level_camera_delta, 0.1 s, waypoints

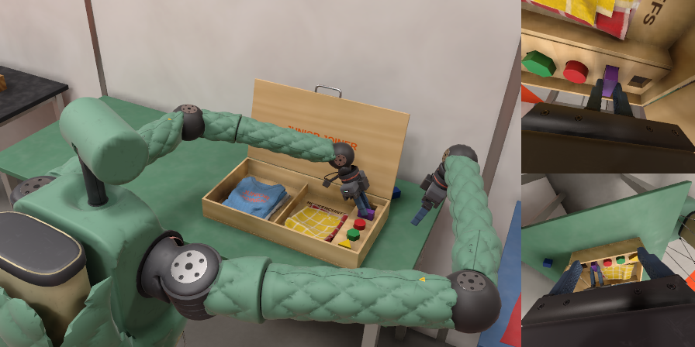R 465 961 1221, -29 94 17, -50 0 -87, 100. L 345 1091 1392, 44 87 -24, 49 0 87, 19. Base. Camera 1172, 0 56 83, 100 0 0

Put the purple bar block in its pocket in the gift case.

R500500500499500500500 L501502500500500501493 B500500500
